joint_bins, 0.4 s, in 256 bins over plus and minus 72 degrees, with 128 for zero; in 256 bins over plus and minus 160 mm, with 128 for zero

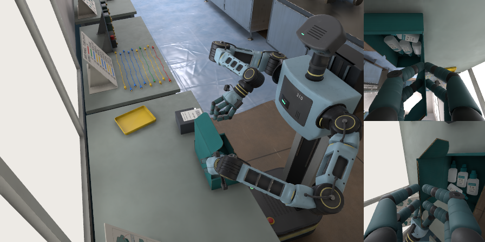R joints 101 34 -81 132 -120 97 94, 447 -49 1056, 72 6 -69, -69 2 -72, 4, tips 18 -16 128, 19 4 124, -19 4 124, -19 -15 129. L joints 64 44 -55 91 -76 76 37, 527 100 954, 3 -70 -72, 100 0 4, 0, tips 19 5 129, 19 -6 130, -19 -9 128, -19 7 127. Torso joints 635. Base. Camera 774 723 1820, -16 -71 -68, -96 28 -6

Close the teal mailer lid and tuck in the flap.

105 169 147 102 180 98 68 67 128 127 129 128 135 131 128 135 131 128 126 129 128 128 128 127 128 128 127 0 127 134 134 128 121 138 128 118 137 128 136 137 128 128 128 128
